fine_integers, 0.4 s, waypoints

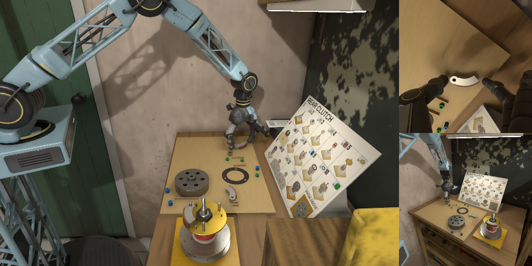R 831 -24 38, 1 1 -100, 99 13 1, 76, tips 0 -51 176, 30 123 159, 0 49 178, -30 125 157. Camera 329 -831 570, 31 83 -46, 93 -37 -4
83123,-2422,3751,20711,23604,194,7626,0,-5080,17591,3034,12301,15857,0,4876,17795,-3035,12471,15678

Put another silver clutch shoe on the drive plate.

83119,-2426,3508,20690,23619,200,6621,0,-4630,17591,3034,12546,15617,0,4426,17795,-3034,12458,15732
